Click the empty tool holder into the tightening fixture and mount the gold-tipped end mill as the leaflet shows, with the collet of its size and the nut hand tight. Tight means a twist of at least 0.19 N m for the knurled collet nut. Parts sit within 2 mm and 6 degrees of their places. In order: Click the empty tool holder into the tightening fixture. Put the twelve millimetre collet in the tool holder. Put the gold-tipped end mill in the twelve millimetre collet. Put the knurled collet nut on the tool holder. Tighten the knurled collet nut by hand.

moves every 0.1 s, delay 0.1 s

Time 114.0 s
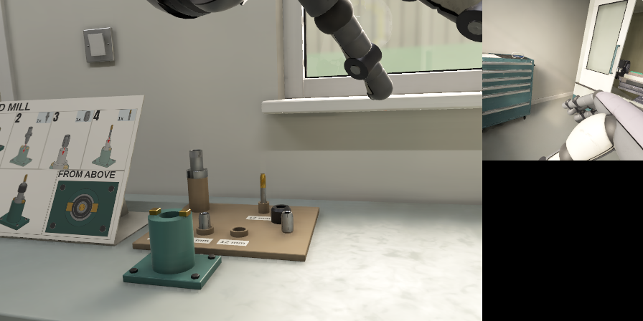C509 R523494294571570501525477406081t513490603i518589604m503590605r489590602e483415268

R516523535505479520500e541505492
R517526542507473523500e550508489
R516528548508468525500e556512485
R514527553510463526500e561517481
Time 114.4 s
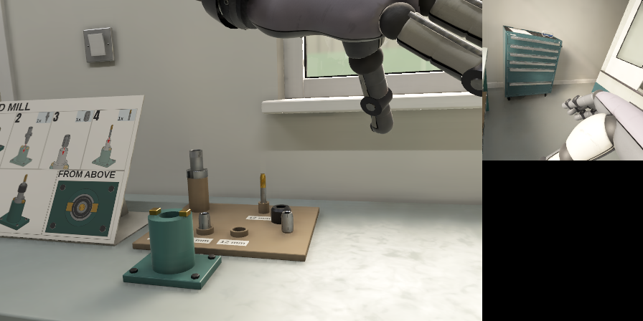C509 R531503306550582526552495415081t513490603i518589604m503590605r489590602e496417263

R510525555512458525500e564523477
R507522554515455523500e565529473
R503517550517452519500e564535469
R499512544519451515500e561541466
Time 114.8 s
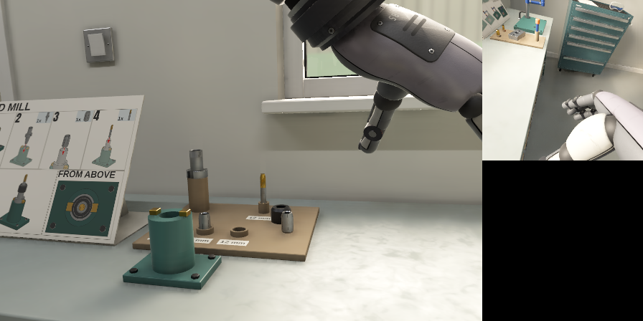C509 R536510321517583553579521443081t513490603i518589604m503590605r489590602e510422255

R496507537521452511500e556546464
R494504528523453507500e551550462
R493501518523456503500e544552462
R493501509523459500500e537552462
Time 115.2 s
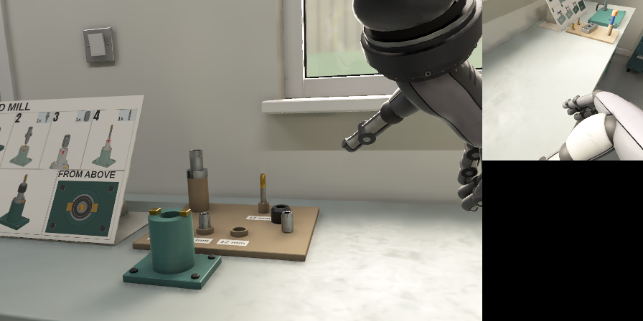C509 R536513334474566570594535503081t513490603i518589604m503590605r489590602e528439237

R492501502522464497500
R492501496521468495500
R492502493519474494500
R493502492516479495500
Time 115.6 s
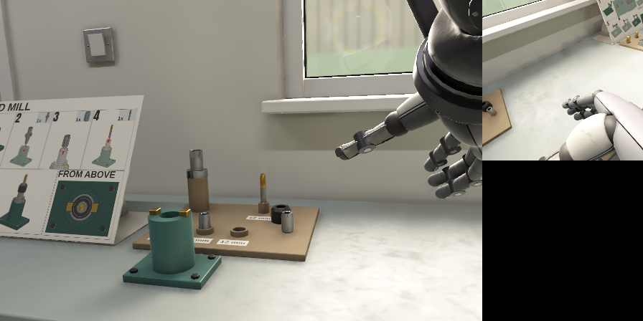C509 R533513334453554569588522543081t513490603i518589604m503590605r489590602e534454226

R494502492512484496500
R495502494508489497500
hold
hold
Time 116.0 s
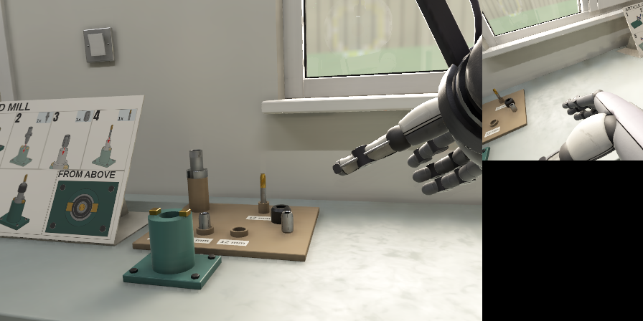C509 R531514333446551567582512556081t513490603i518589604m503590605r489590602e535460221

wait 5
R498499500
hold
hold
hold
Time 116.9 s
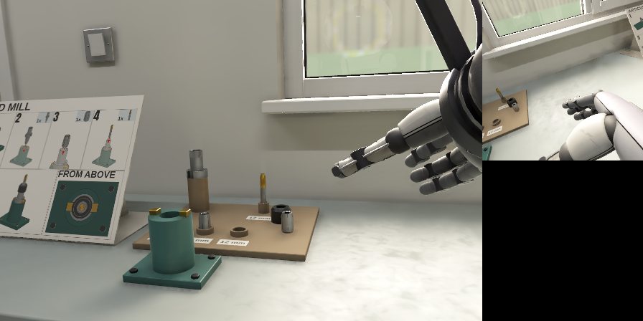C509 R531514332445550567581511558081t513490603i518589604m503590605r489590602e535461221

R499499500 B502500501
B510502504
B521504509
B534506514
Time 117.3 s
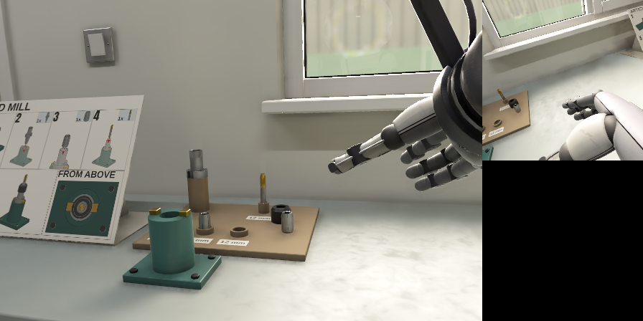C509 R530513337445550566580511559081t513490603i518589604m503590605r489590602e536461227

B545507519
B553509523
B558511525
B560511526
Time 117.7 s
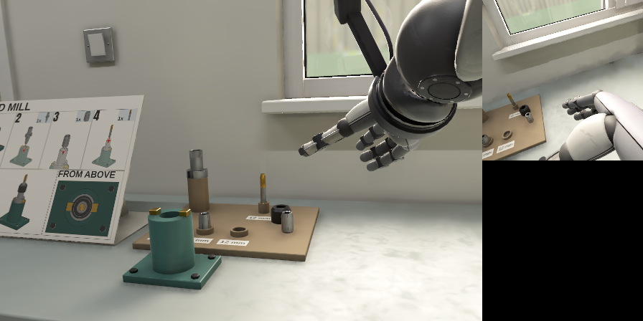C509 R527514363441550563577511563081t513490603i518589604m503590605r489590602e538461248

B560511526
B558510525
B552509522
B544508519
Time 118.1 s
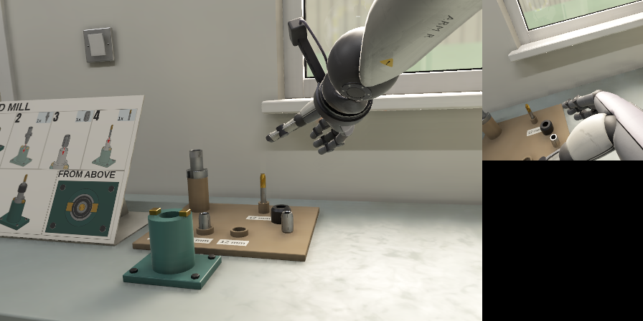C509 R519514401436551557571512569081t513490603i518589604m503590605r489590602e540461291

B534506515
B522503509
B509501504
hold
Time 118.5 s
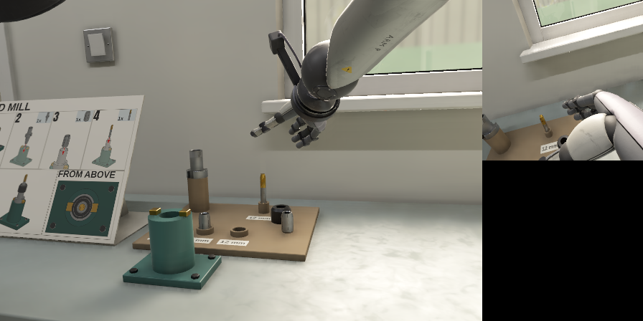C509 R515514415434551555569512572081t513490603i518589604m503590605r489590602e540461305

hold
hold
hold
hold
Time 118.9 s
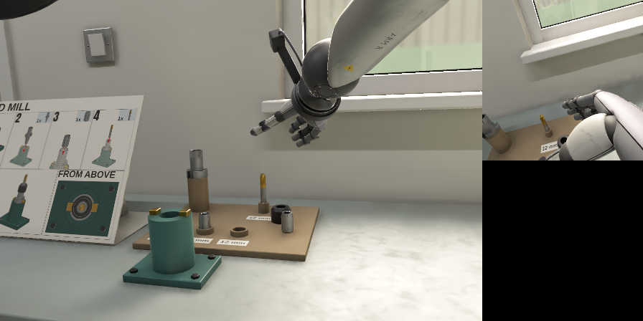C509 R515514414434550556569511572081t513490603i518589604m503590605r489590602e540461305

hold
hold
hold
Ri501500500r500495501
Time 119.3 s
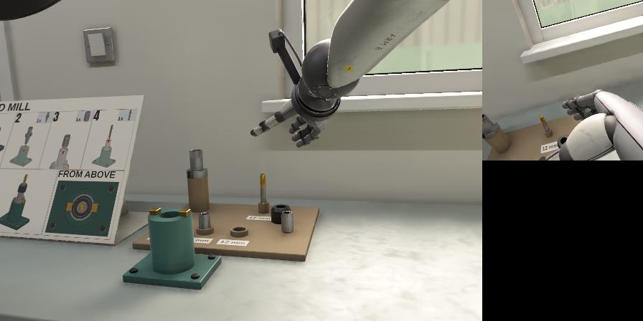C509 R515514414434550556569511572081t513490603i518589604m503590605r489590602e540461305

Rm501500500r500472499
Ri502500500r501448478
Rm502500500r502454460
Rr501475458
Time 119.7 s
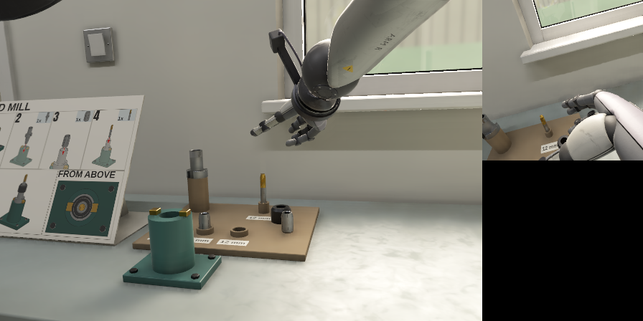C509 R515514414434550556569511572081t513490603i520589604m504590605r491539582e540461305

Rr501494475
hold
Rr500500496
hold
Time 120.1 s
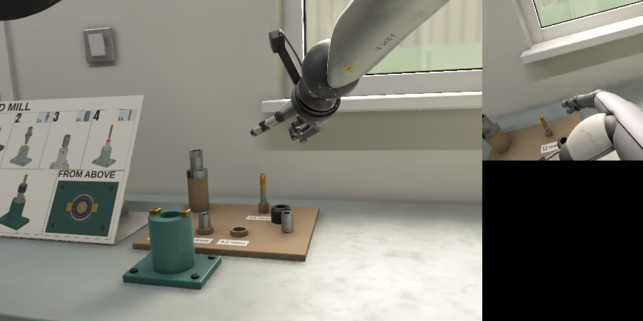C509 R515514414434550556569511572081t513489603i520589604m505590605r492534557e540461305

R498498501
R496496502501499500500
R494494503502497500500
R491491505503496500500e499497505
R488489506504494501500e499496506
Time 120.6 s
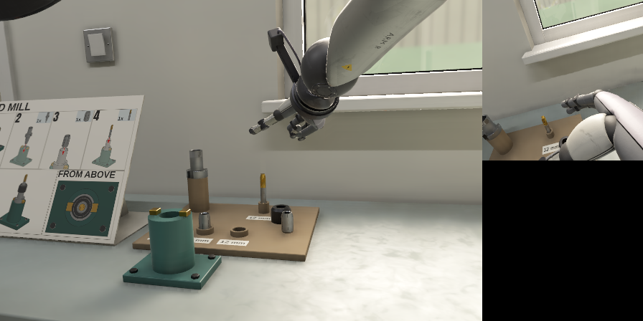C509 R514512414433550555568511573081t513489603i520589604m505590605r491534556e540461305

R484486507505493501500e498495509
R480486507504491501500
R476486507503489501500
R472487506502487501500
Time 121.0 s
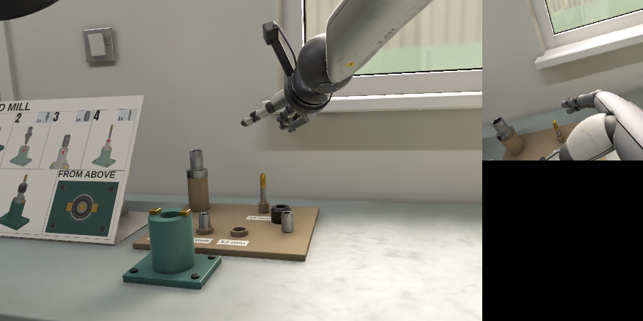C509 R509508417428547552562508578081t513489603i520589604m505590605r491534556e539459308

R468490504500485501500
R465493502498484501500e497497515
R464497501495484500500e496498518
R463503500492484498500e496499518
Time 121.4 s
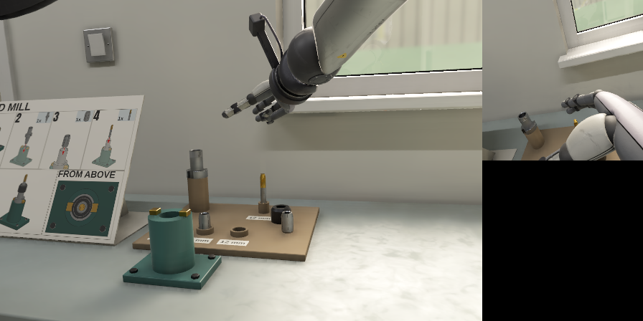C509 R499505418420545540548508587081t513489603i520589604m505590605r491534556e538457313

R464508499489485496500e495499520
R468513499487487494500e495501520
R472516499486490492500e494502522
R477519501486494490500e493503523
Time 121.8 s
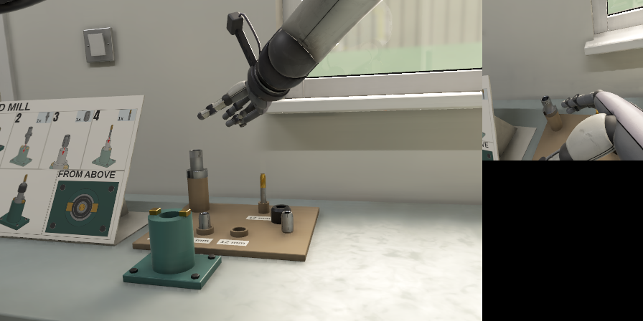C509 R489507417417551523535516592081t513489603i520589604m505590605r491534556e537457318

R481520504486498488500e493504522
R486520509488502487500e492506523
R491518514491507486500e492507522
R495515518494510486500e492508521
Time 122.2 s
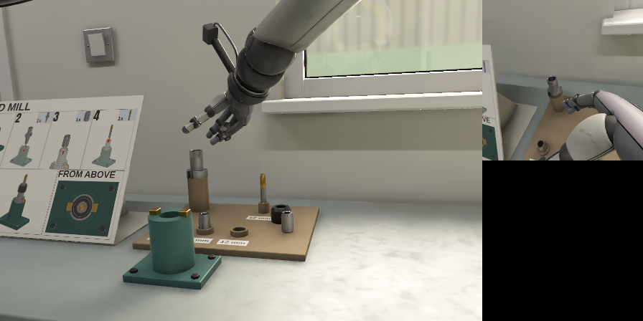C509 R483514418423563510533526591081t513489603i520589604m505590605r491534556e535458326

R497511522498513487500e491510522
R499506526501516488500e492511519
R500501528505518490500e492512518
R501496529508518493500e491512518
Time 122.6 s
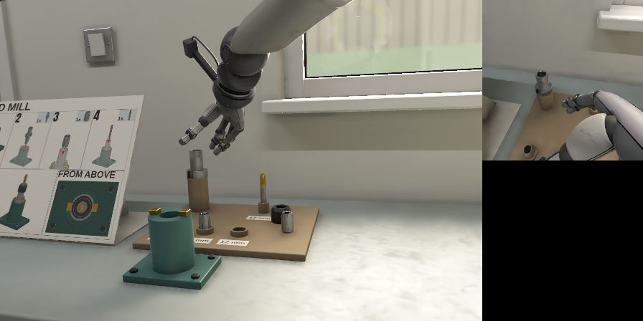C509 R482519426435575517550524583081t513489603i520589604m505590605r491534556e531462334

R501491530511518495500e493512514
R501487529513518497500e493512513
R500485527514517498500e494512511
R499484523514515500500e494510510
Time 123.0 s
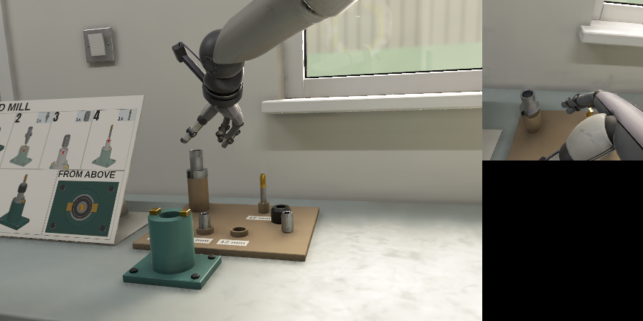C509 R484517436445575537566512574081t513489603i520589604m505590605r491534556e529465339

R499484520513513501500e495510508
R499484517512511502500
R499486513510508502500
R499489509508506502500
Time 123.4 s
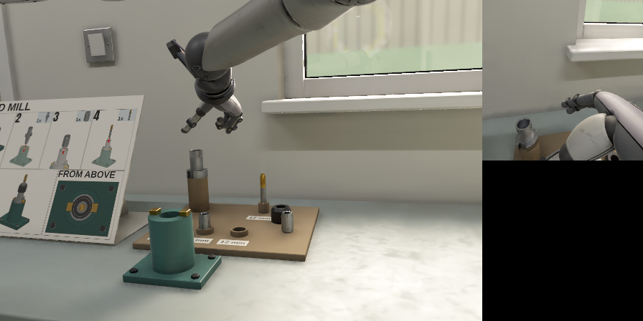C509 R484512443451569554576503565081t513489603i520589604m505590605r491534556e527468342

R499493505506504501500
hold
R498497501
hold
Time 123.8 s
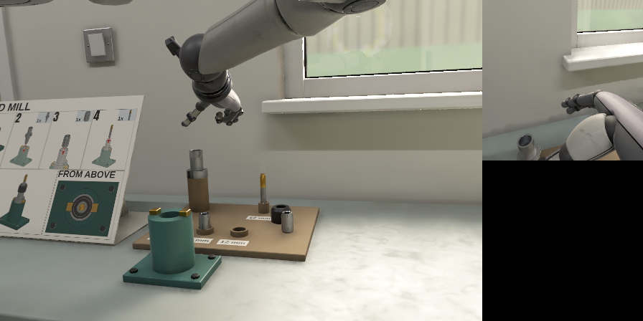C509 R484510445453564560579500562081t513489603i520589604m505590605r491534556e527469342

hold
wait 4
R499499498
hold
R499499499
